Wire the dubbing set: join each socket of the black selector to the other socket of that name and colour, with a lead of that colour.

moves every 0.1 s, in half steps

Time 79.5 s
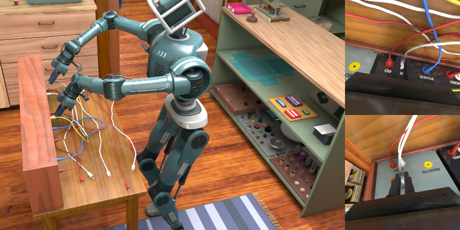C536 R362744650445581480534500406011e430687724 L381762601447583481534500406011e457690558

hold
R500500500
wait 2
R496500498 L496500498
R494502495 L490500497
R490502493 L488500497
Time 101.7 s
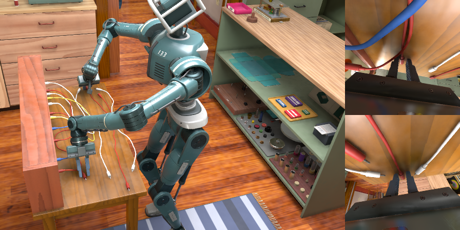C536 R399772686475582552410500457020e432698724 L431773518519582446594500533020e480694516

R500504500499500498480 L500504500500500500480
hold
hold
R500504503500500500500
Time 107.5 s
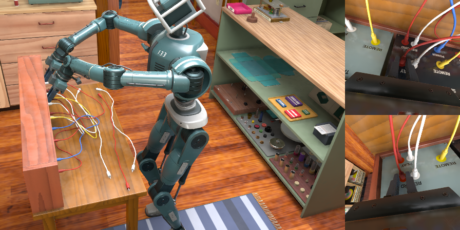C536 R354744655447582481534500406018e430686723 L373742607446583482534502406017e456683566

R506488501 L504490499
R511478505 L511480502
R519472509500502500500 L523474501500496500500
R531474515500508500500 L540476491500490500500
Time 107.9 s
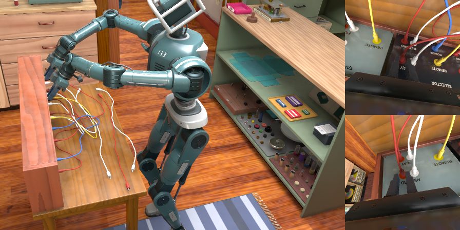C536 R357741656447582481534500406018e431685726 L375739607446582482535501406017e456680564

R541480520500516500512 L557484473500482500503
R545488524500530500500e520490520 L570498450499472498500
R546494526500540500500e509494513 L576512431499462498500
R545500529500548500500e505498506 L578522417502454499500
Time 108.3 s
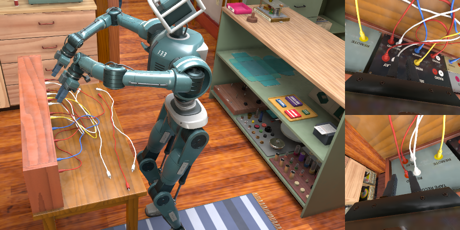C536 R366737661444582491515500401030e435683730 L389738598451582471551501414020e458675554

R544502530500552500500e499500498 L576524411502450499500
R544502530500554500500e494498492 L575526406499448498500
R543500528500554500500 L575526406499448498500
R544500527500556500500 L577528405499448498500
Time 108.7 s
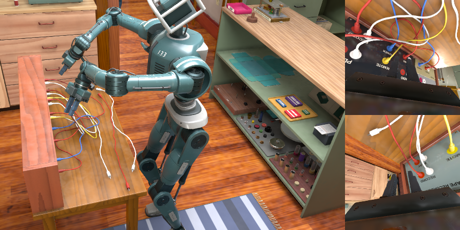C536 R375738667444582513477500403030e434683729 L404742579464582456578501438020e462676541

R544500527500554500500 L578526407500448497500
R543506526502554499500 L578526409500448497500
R539510524502552499500 L577526412500448500500
R530520518500550500500e482502478 L575526416499452498500
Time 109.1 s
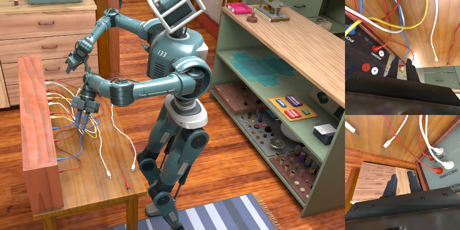C536 R384739673453582533442500419030e431684725 L420748560483583447596501471020e469678529

R522532514500546500500 L575526419499454498500
R515540511500544500500 L573526423499456498500
R511546509500544500500 L572526426500456500500
R509546506500544500500 L573526427500458500500
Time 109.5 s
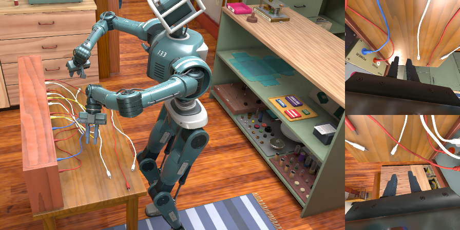C536 R388746675467582547419500442030e428687720 L435753543501583444600500503020e477681518

R511546505500542500500 L572526428499458498500
R511544505500540500500 L568526431499458498500
R511542505500538500500 L563522437500462500500
R507532503500528500500 L549516452500472500500
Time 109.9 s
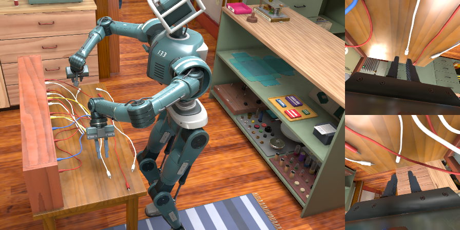C536 R390756676482582555405500469030e425693714 L450758529518582446595500532020e489685508

R504520502500518500500 L532510469500482500500
R501510502 L514506485
R500504500498502501500 L504502495500496500500
R500500500 L500500500
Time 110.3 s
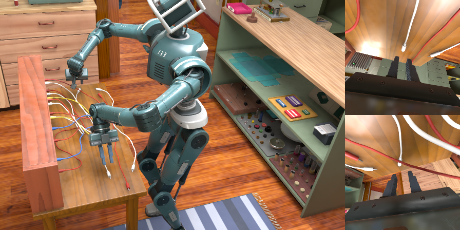C536 R390759676486582556403500477030e425694713 L454760524522583448592500540020e492685505

R500498500500500500500
hold
R500500503
R501500514 L500504500
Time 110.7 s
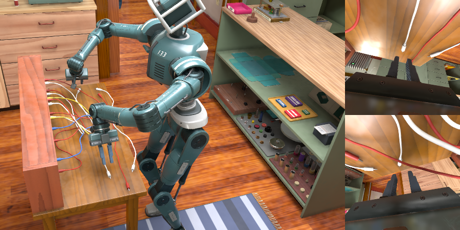C536 R390758676486582556403500477030e425694713 L454760524523583448591500540020e492685505

R502500526 L500510500499500498500
R500510534e511492522 L500520497
R499522533 L499528496
R500538520 L499534496
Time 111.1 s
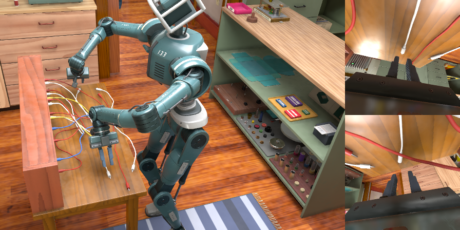C536 R390760682486582556403500477030e427693717 L454763524523582448591500540020e492687506

R501550504 L502534496502500499500
R500548497502500499500 L502530496
R499538496 L501524494500500500500
R499526496 L502520496
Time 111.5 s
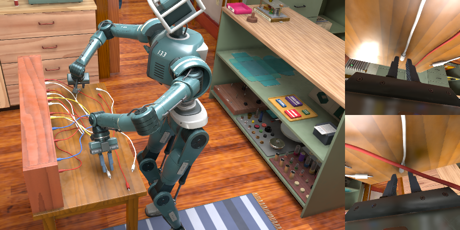C536 R390770683487582556403500477030e426698715 L454770523524582448591499541020e491690507

R499516491 L500514497
R499506486 L500512497
R499502481 L500510497
R499502481 L503508498
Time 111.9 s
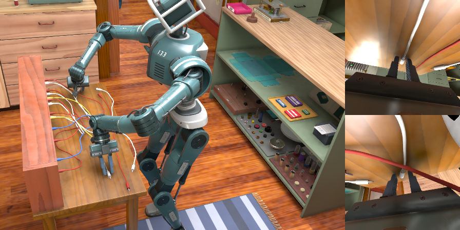C536 R390772680487582556403500477030e425699713 L454772522524582448591499541020e491692507

R500502483 L502504499
R499504486
hold
hold
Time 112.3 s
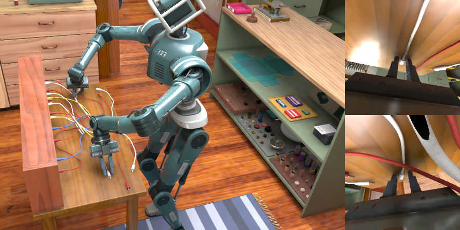C536 R390772679487581557403500478030e425700711 L455773522524582448591499540020e491692507

R500504493497498500470 L500504500499500498479
hold
L502504499502500499500
hold
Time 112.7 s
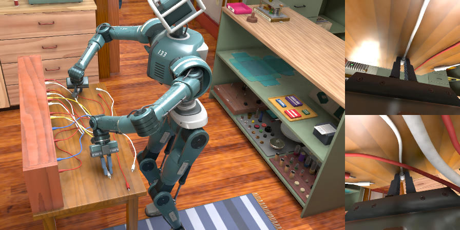C536 R390772678487581556403500477012e425700711 L454773522524582448591499540011e491692507

hold
hold
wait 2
R500496497 L501496502
R501484494 L498484504
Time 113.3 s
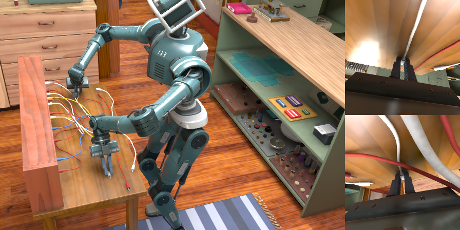C536 R390771677487582556403500477011e425700711 L455772523524582448591499540011e491692507

R501460492500496500500 L491468504500506500500
R503440488502492499500e496470505 L485458503500516500500
R501422484502484499500e497458510 L478456496500528500500
R500410483500478500500 L471458491500538500500
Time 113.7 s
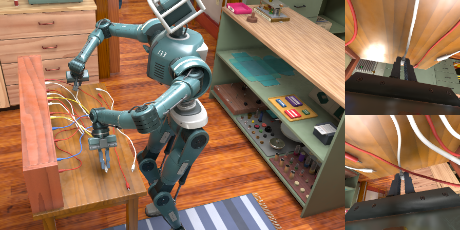C536 R390758675482582555405500468011e424694712 L451764522516582445596499527011e491687506

R500404480500474500500 L468462486500546500500
R500406476500472500500 L466464483500550500500
R501422457501466502500e492452489 L464472481500550500500
R503442436500462500500 L464480484500548500500
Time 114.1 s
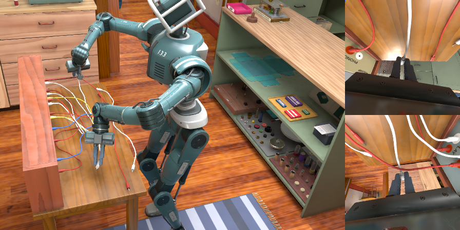C536 R391740668469581549415500448011e424686714 L444757519496582443600499492011e495682504

R506468407502456499500e476448443 L464490484500548500500
R507488387502454499500e472460424 L463496483500548500500
R507496374500450500500 L464498481500546500500
R510500370499450498500 L466500483500546500500
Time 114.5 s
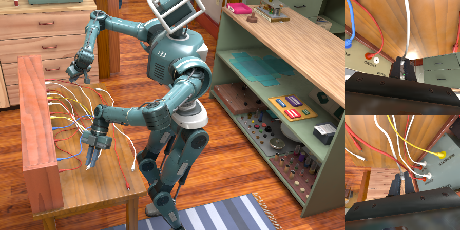C536 R392737644455581537437501422011e419678699 L436756516477582448591499459011e501680501

R511500369498450501500 L465498486501546502500e529490489
R511502369498450501500e488496415 L467500485501546502500e526490491
R511500369500448500500e494494416 L467500485500546500500
R511500369499448498500e499494420 L465502486500546500500
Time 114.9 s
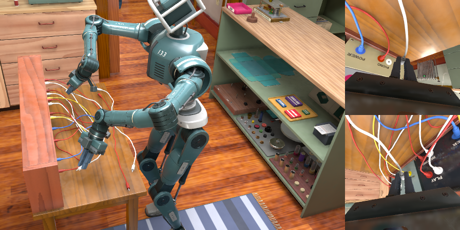C536 R394737616445581519469501405011e416678681 L429756513461582459572499431011e506678499

R514504369497448500500 L467502485500546500500
R514502369497450500500 L465498486501546502500
R514502372500450500500 L468498486501544502500
R513504375500452500500 L472502488500542500500e520514493
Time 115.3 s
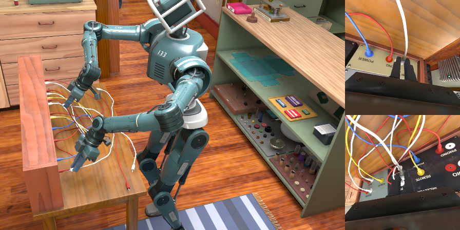C536 R397738589442582498505501400011e417679665 L422756510449582474547501411011e511678497

R511512386498460501500 L476502490500532500500
R509524400498470501500 L483502493500522500500
R508538415499478498500 L488500494500512500500
R508544425499486498500 L492500496
